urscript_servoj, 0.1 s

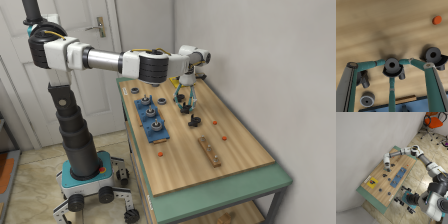R joints 88 34 -101 76 -91 75 -2, 602 -135 45, 0 0 -100, -70 -71 0, 45, tips 0 -29 199, 25 15 199, -25 15 199. Torso joints 336. Base. Camera 211 -1129 782, 22 78 -59, 96 -30 -3
servoj([1.5316, 0.5920, -1.7674, 1.3348, -1.5953, 1.3156, -0.0351])
rq_move(189)
set_thumb([0.000, -0.029, 0.199])
set_index([0.025, 0.015, 0.199])
set_middle([-0.025, 0.015, 0.199])
set_torso([0.336])
set_base([0.000, 0.000, 0.0000])

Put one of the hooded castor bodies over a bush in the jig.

rq_move(213)
set_thumb([0.000, -0.022, 0.198])
set_index([0.016, 0.010, 0.198])
set_middle([-0.016, 0.010, 0.198])
